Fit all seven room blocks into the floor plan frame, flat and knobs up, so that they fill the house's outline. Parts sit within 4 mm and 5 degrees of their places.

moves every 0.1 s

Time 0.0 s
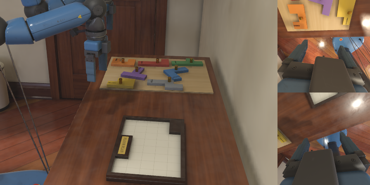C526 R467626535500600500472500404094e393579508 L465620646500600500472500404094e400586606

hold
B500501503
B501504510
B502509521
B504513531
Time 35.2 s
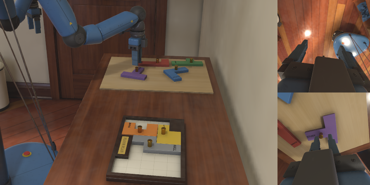C526 R501658645500600500464500407028e438609597 L353651751500600500559500419094e345617675

R500503507
hold
hold
hold
R500508499
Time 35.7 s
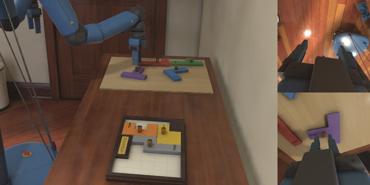C526 R501658647500600500467500406028e438609598 L353651751500600500559500419094e345617675

R500517499
R500519500
R501516500501500500472
R500510500
R500505500
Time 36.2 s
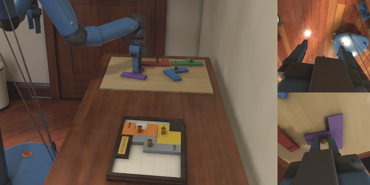C526 R501667647500600500467500406028e438609598 L353651751500600500559500419094e345617676

R500502500
hold
hold
hold
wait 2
R500489500
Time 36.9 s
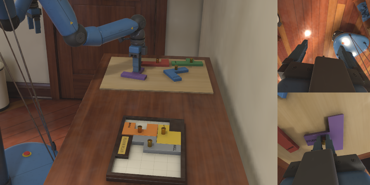C526 R501667647500600500467500406015e438609598 L353651751500600500559500419094e345617676

R500478499
R500474494
R499475487500499500500
R499481475
R500488463499498500500
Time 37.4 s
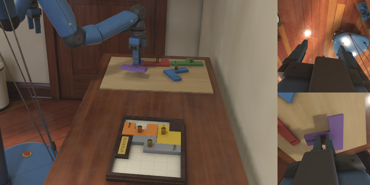C526 R501655641500600501468501405015e437610595 L353651751500600500559500419094e345617676

R500494453499498500500
R499498448500498500500
R499500446500498500500
R499500446499498500500
R500500446499498500500
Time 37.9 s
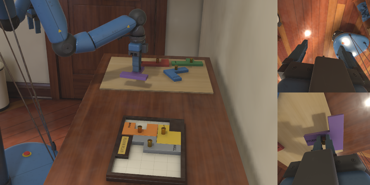C526 R501654613500600501472501404015e429615582 L353651751500600500559500419094e345617676

R500500445499498500500
R500500445499498500500
R500500446499498500500
R499500446500498500500
R500500445500498500500
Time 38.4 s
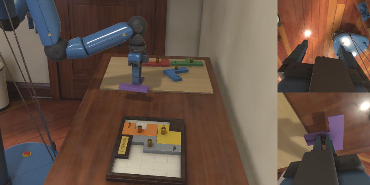C526 R501654583500600501476501403015e424616575 L353651751500600500559500419094e345617676

R500500445499498500500
R500500446499498500500
R500500446499498500500
R500500445499498500500
R500500445499498500500
